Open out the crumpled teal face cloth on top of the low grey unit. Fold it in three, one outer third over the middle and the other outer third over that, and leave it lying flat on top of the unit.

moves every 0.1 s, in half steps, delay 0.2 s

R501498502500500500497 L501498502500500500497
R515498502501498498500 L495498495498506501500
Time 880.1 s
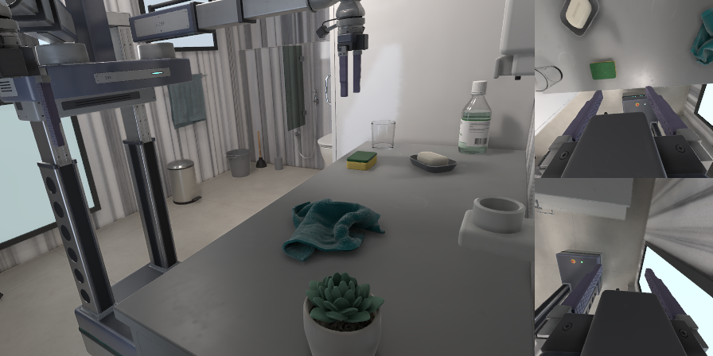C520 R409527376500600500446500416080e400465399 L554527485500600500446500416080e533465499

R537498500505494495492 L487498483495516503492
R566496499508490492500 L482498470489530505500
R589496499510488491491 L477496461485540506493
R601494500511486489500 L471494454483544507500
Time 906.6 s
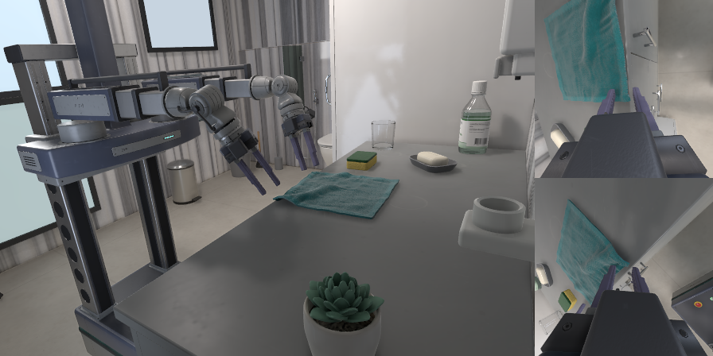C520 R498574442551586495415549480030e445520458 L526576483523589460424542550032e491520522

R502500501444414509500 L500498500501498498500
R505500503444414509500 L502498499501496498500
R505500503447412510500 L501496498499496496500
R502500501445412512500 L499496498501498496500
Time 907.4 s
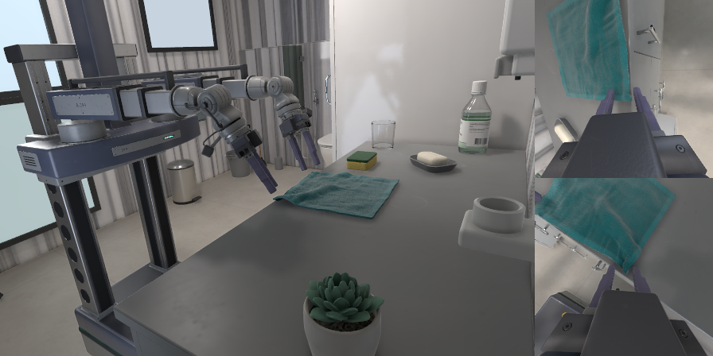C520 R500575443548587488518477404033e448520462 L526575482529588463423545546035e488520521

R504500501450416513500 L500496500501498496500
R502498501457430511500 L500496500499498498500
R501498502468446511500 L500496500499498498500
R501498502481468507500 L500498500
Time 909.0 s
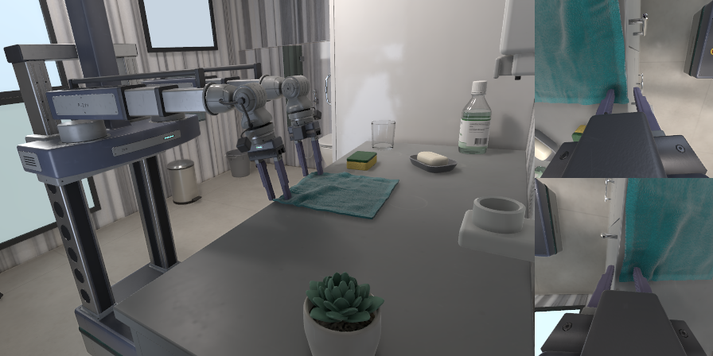C520 R503582443514599497584486448036e471520456 L527582483510599490415514551035e501520505

R498500501508500521491 L498500501517500516492
R502502499506500513500 L502502499
R505504497502500506482 L505504497503500505482
R507504496 L507504496
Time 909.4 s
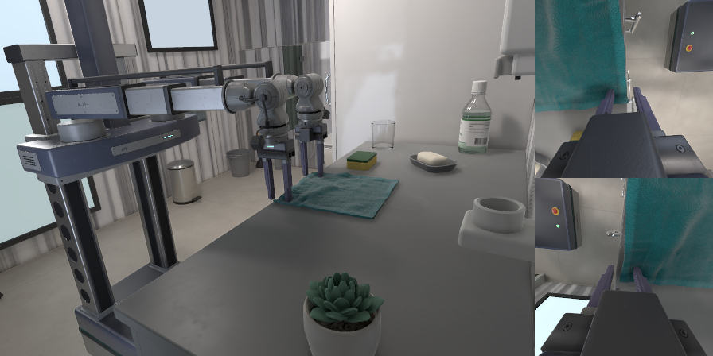C520 R503582443500600500585501448034e481520453 L528582483500600500414500551030e508520498

R507504496503500503480 L507504496501500504490
R505504497 L505504497501500504491
R505504497503500503494 L507504496501500504492
R507504496503500503495 L509504496503500503494
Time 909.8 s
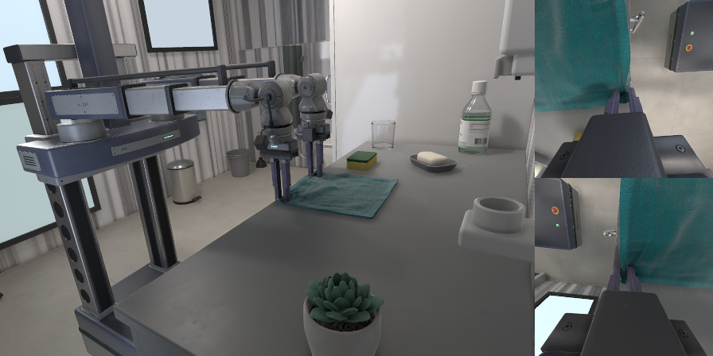C520 R505582442500600500585500448007e483520452 L529582482500600500414500551010e510520497

R507504496 L509504496503500503495
R507504496 L509504496501500502500
R507504496 L507504496499500502500
R509504496509500502490 L507504496496500509500
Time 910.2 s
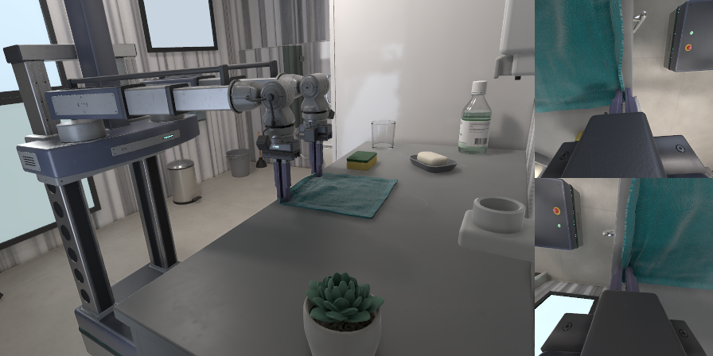C520 R505582442499600501585501448006e484520452 L530582482499600501414499551004e512520496

R513502494519500501500 L509502494494500518500
R515498494528500503500 L512498491490500525490
R517492493534500503500 L515492488488500532500
R517486493538500504500 L515486488486500535500
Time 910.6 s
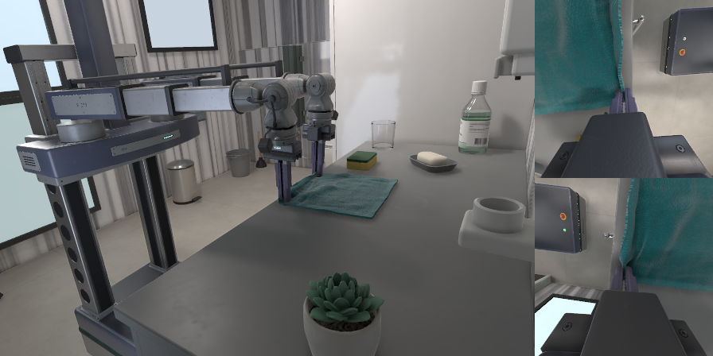C520 R506582441497599515585511448004e486520445 L531582481485599496415489552004e518520497

R516476492538500504500 L513478488486500535500
R516468492538500504500 L514468490486500535500
R520462489536500505500 L520462489486500535500
R536464480533500506500 L536462478490500532500
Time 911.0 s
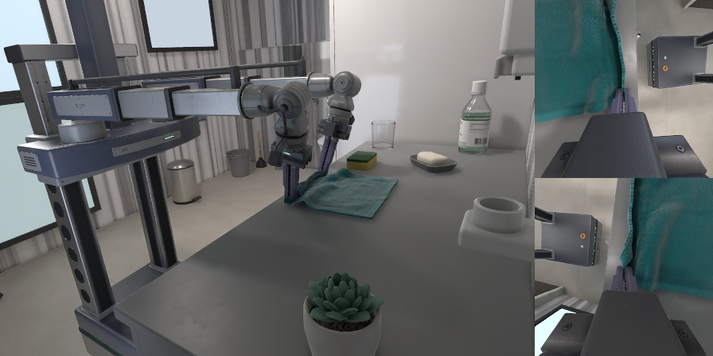C520 R510578440494592539584525453004e492520429 L534578479463592488419475553004e535520499

R550468468524500506500 L550468470494500524500
R558488462506498509500 L561488465504502509500
R558510462486496510500 L561510465515504494500
R548520469474494513500 L551520472525504483500
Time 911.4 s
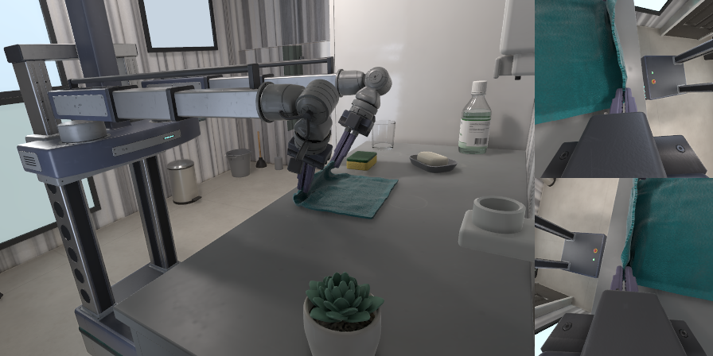C520 R520573434489584553583537458004e505520414 L544573473448584485425463554004e554520495

R533520477469494515500 L537520482527506478500
R519518485465494516500 L521516492529506476500
R506512492467494515500 L510512499529506478500
R499506496472494512500 L503506503524506481500
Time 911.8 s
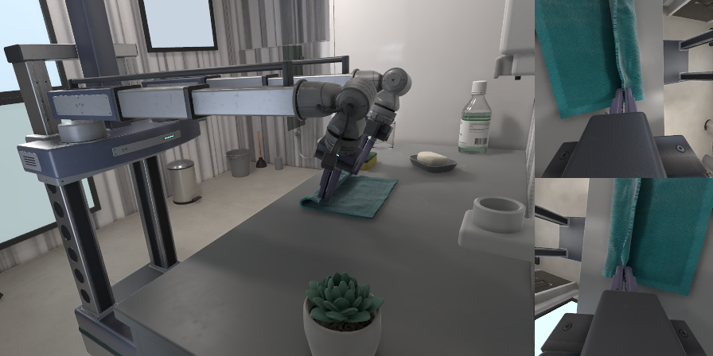C520 R528578428478592533581536454004e519520420 L552578468460592504422464551004e556520480

R498502499480496510500 L501502502519504485500
R498500501489498505500
hold
L501496502500500500500
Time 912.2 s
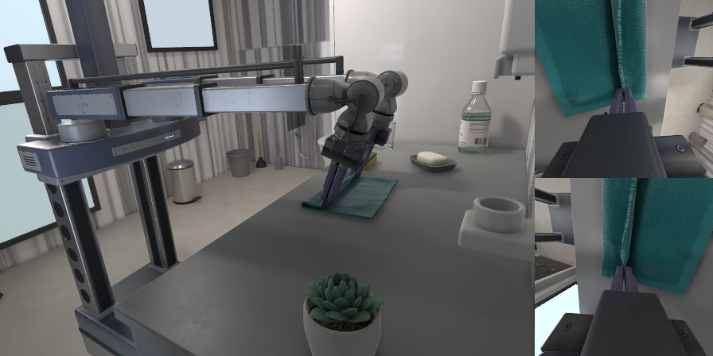C520 R528579428471594518580534451004e524520428 L553579468471594518419466548004e551520472

hold
R498496499500500500512 L498496501500500500513
L498496501
R498496501
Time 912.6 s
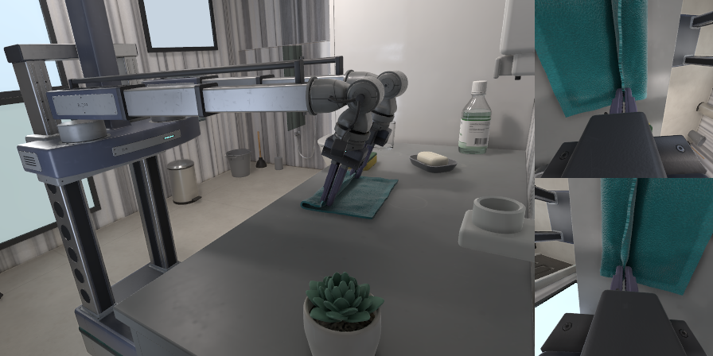C520 R528579428471594518580534451004e524520428 L553579468470594518419466548004e551520472

hold
hold
hold
hold
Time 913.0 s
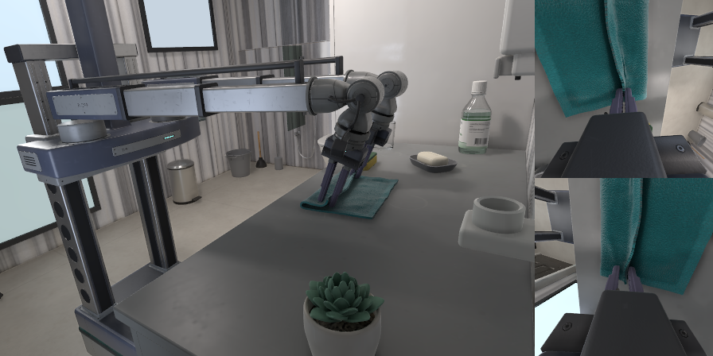C520 R528579428471594518580534451016e524520427 L553579468470594518419466548005e551520472

hold
hold
R500496500505500497503 L500496500493500504500
R500496500513502493507 L500496500486498508506
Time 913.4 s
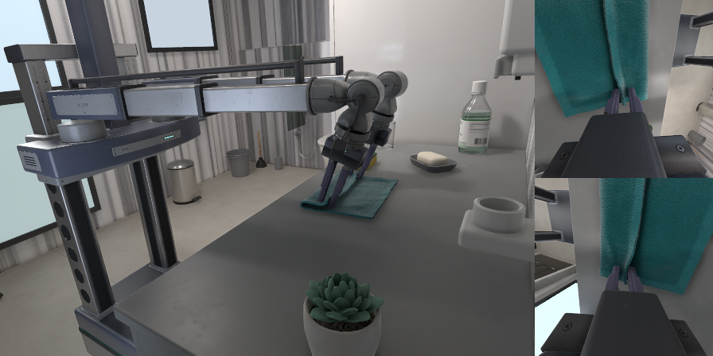C520 R528579428471594519580534451016e524520428 L553579468470594517419465548017e551520472

R501494498519504487500 L502494501480496510500
R504490499525504483511 L504490499474494513510
R505486497526504483500 L505486497473494513500
R509484494524506481500 L511484493472494512506
